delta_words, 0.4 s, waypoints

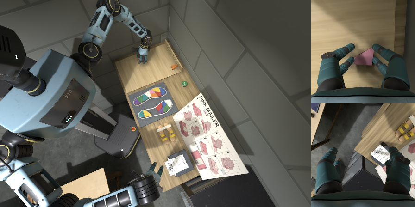R -54 737 -86, 0 100 0, 45 0 89, 112, tips 19 -66 131, 19 66 131, -19 66 131, -19 -66 131. L -168 943 747, -33 94 -10, -30 0 95, 38, tips 19 28 130, 19 -26 130, -19 -29 131, -19 31 131. Base. Camera 975, -5 93 36, 100 5 0

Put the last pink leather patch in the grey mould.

R near 1 tipaway 0 L right 8 up 37 near 46 close 1t500499501i500501500m500505499r500495499 B500500500
